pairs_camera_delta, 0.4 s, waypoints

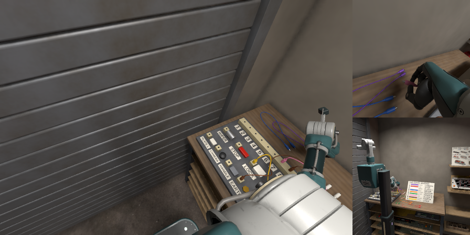R 644 136 702, 13 35 93, 92 31 -24, 1, tips 18 35 106, 19 56 108, 6 46 62, -10 43 56, -22 42 51. Base. Head -25 52. Camera 1592, 0 -62 -79

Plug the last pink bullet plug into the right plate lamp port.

position x=-62 y=+14 z=-50 rotation rx=-13.6 ry=-16.1 rz=-17.0 grip=-1 thumb thumb_x=+2 thumb_y=+18 thumb_z=-11 index index_x=+4 index_y=-16 index_z=-11 middle middle_x=+0 middle_y=-1 middle_z=+1 ring ring_x=+0 ring_y=+0 ring_z=+0 little little_x=+1 little_y=-1 little_z=+1 | base forward=+0 left=+0 turn_left=+0.0 | head pan=+0.1 tilt=+0.0
